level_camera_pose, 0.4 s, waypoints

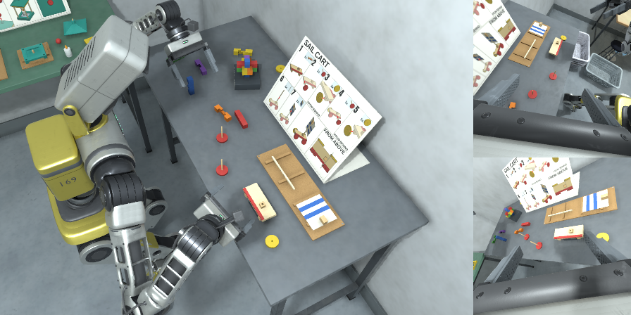R -1 954 537, 41 52 75, 67 39 -63, 110. L -113 895 958, 43 66 -61, -81 -3 -59, 110. Base. Camera 1186, 0 81 59, 100 0 0
R500738384541552575567539437110 L472724490543566439419497441110 B500500500

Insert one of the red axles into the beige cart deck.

L473732490548566442424498435092
